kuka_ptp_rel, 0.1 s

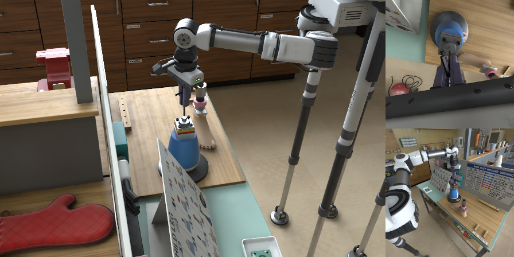R joints -69 111 87 91 -112 -92 -49, 738 188 1086, 0 -1 -100, 44 -90 1, 4. Torso joints 666. Base. Camera 988 1281 1865, -19 -76 -62, -97 23 3

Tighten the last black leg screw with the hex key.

PTP_REL {A1 -0.24, A2 -0.82, A3 -1.13, A4 1.13, A5 0.74, A6 -0.87, A7 -13.69}
GRIP(0.2)
